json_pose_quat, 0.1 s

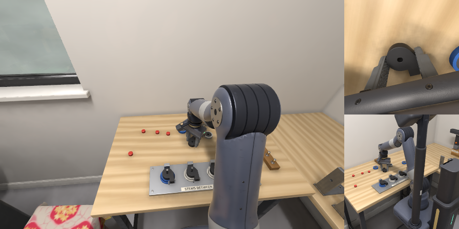R 506 -2 16, 0 0 -100, 78 63 0, 46. Base. Camera 27 146 584, 78 -7 -62, -9 -100 0
{"arm": {"position": [0.506, -0.002, 0.016], "rotation": [0.001, -0.431, -0.902, 0.002], "gripper": 0.046}, "base": [0.000, 0.000, 0.000]}

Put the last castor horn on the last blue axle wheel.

{"arm": {"position": [0.506, -0.003, 0.024], "gripper": 0.036}}
